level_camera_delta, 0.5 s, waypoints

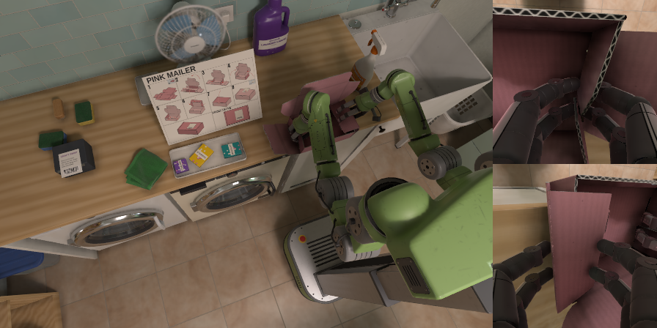R 433 1056 636, -49 87 -3, -81 -46 -35, 51, tips 18 -33 146, 18 34 147, -18 25 145, -18 -34 146. L 245 1100 564, -5 100 2, -94 -4 -34, 0, tips 18 14 145, 18 -1 143, -18 -4 144, -18 10 145. Base. Camera 2021, 2 93 36, 100 -2 0

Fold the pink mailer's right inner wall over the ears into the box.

R493502497502500496486t500501500i500494498m500507501r500502500 L500503500500500500500t500497499i500502499m500507497r500490496 B500500500
